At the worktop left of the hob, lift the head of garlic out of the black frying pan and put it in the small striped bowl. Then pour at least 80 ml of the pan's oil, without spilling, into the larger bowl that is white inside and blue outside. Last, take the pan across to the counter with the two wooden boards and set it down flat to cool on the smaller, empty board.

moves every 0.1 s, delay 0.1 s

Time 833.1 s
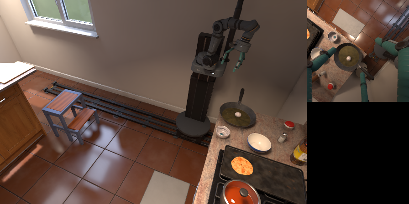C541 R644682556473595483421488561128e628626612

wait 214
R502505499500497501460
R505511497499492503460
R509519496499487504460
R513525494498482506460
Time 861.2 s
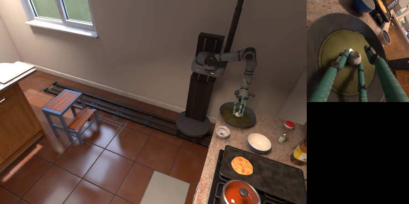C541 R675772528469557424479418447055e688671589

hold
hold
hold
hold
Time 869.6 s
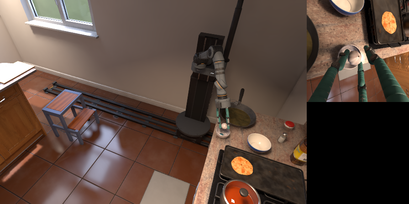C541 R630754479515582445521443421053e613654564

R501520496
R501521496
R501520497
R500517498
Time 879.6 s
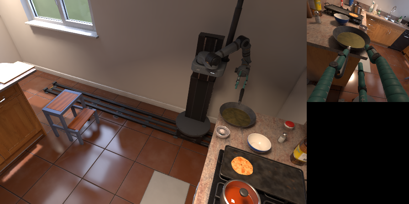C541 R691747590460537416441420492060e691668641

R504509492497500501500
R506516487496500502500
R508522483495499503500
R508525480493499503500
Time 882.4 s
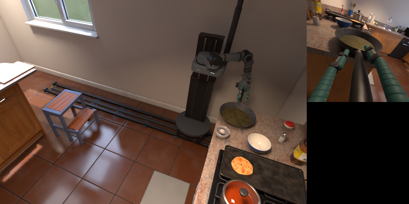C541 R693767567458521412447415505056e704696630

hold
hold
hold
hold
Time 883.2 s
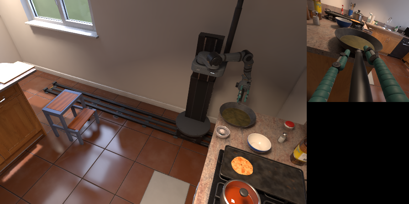C541 R692767567458521412447415505047e704696630

R500499500500500500460
R500500500500500500465
hold
hold
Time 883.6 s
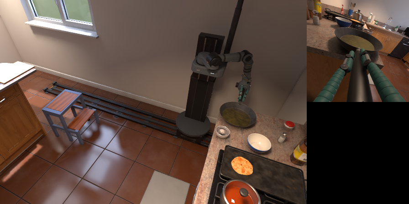C541 R692767567458521412447415505023e703696630

hold
hold
hold
hold
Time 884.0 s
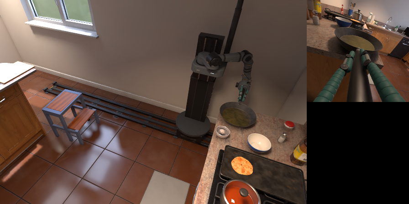C541 R692767567458521412447415505023e703696630

hold
hold
hold
hold
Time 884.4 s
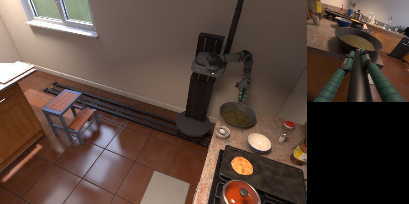C541 R692767567458521412447415505023e703696630

hold
hold
hold
hold
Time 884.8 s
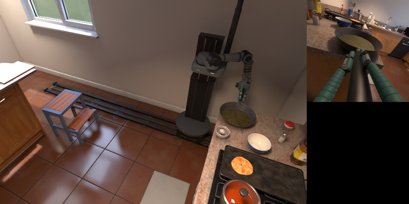C541 R692767567458521412447415505023e703696630

hold
hold
hold
hold
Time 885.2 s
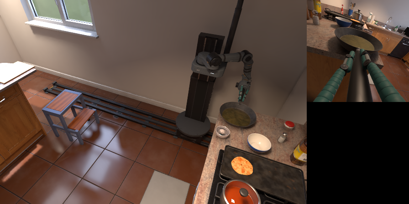C541 R692767567458521412447415505023e703696630

hold
hold
hold
hold
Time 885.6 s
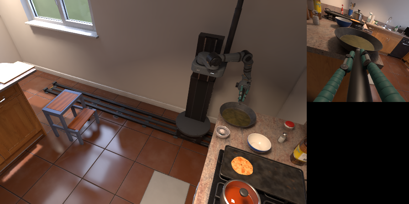C541 R692767567458521412447415505023e703696630

hold
hold
hold
hold
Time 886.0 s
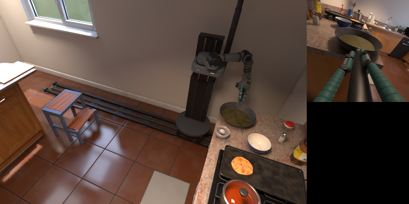C541 R692767567458521412447415505023e703696630

hold
hold
hold
hold
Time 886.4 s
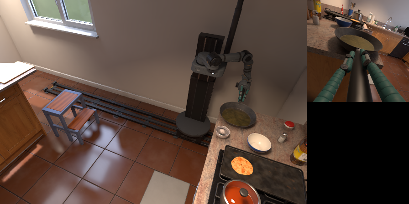C541 R692767567458521412447415505023e703696630

hold
hold
hold
hold
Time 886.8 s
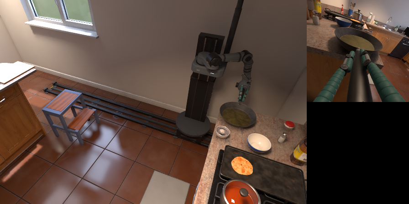C541 R692767567458521412447415505023e703696630

hold
hold
hold
hold
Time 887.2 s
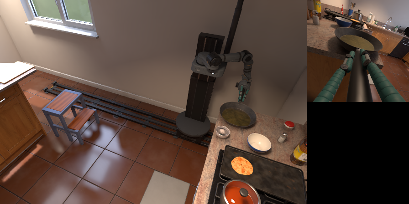C541 R692767567458521412447415505023e703696630

hold
hold
hold
R500493500
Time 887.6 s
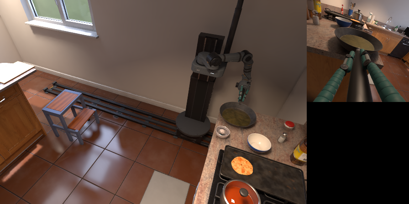C541 R692767567458521412447415505023e703696630

R500486500
R500477501498500501500
R499469501
R497460501493501503500
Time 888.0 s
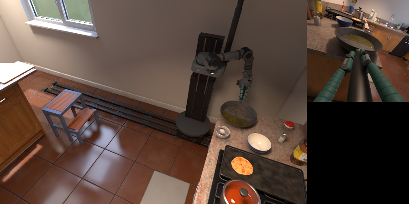C541 R693761567460527413445417500023e700689629

R498455500492501504500
R501453498492500503500
R503455494493499502500
R508462483495496501500e491481490
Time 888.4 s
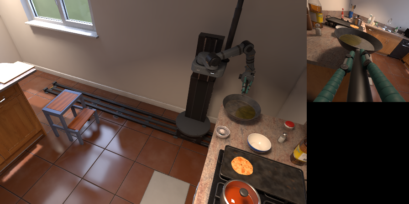C541 R693742566460524412446416502022e697674628

R513470472496494499500
R518480464497492498500
R521488460497492498500
R522491459497492497500
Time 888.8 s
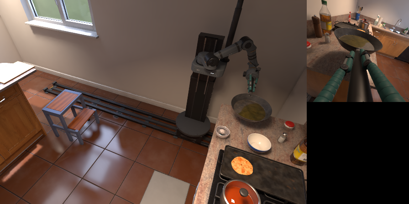C541 R700732553470528409442419494022e689662621

R522491459497491497500
R521491460496491497500
R520492461496492497500
R519492466496493497500
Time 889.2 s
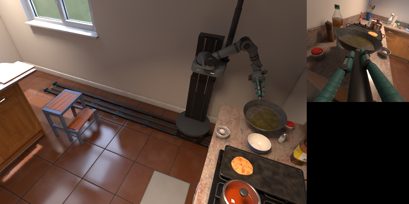C541 R709729535485533407438424483022e684658610

R517493473496494498500
R512493481495496498500
R508494487494497499500
R505495494
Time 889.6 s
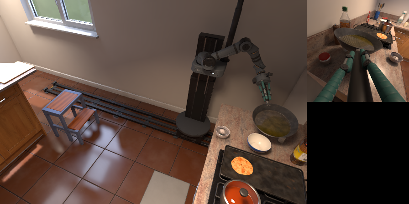C541 R715728523495537407436427475022e680657603

hold
hold
hold
R499496501493500500500
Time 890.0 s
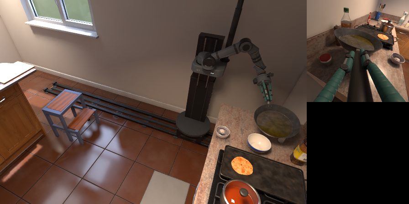C541 R716728522496536407436427475022e680658602

R499497500492500500500
hold
R500497501
R499496501494500501500
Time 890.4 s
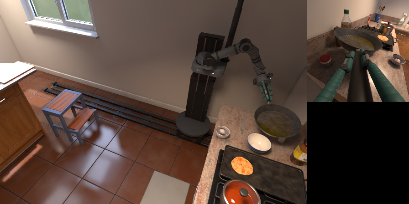C541 R716728522496534406436427476022e680659602

R499496501492500501500
hold
hold
hold
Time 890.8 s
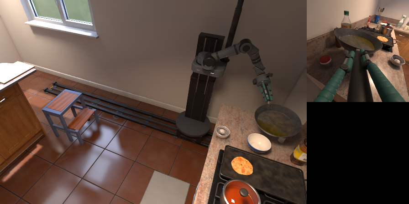C541 R716728522496532405436426477022e681659602

hold
hold
hold
hold
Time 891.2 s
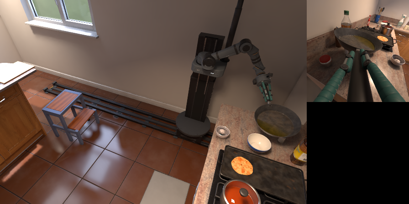C541 R716728522496532406436426477022e681659602

hold
R499496501493501500500
hold
R500497501494500501500
